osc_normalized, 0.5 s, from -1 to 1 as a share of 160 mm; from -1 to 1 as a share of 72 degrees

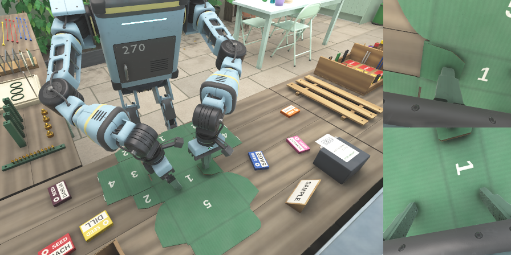R 582 -75 17, -4 34 -94, 99 12 0, 110. L 600 51 26, 2 1 -100, 12 -99 -1, 0. Base. Camera 1037 -188 634, -69 29 -66, 39 92 0

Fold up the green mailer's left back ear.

[0.000, 0.000, 0.000, 0.000, 0.000, 0.000, -1.00, -0.339, -0.018, 0.220, 0.000, 0.006, -0.163, 1.00, 0.000, 0.000, 0.000]
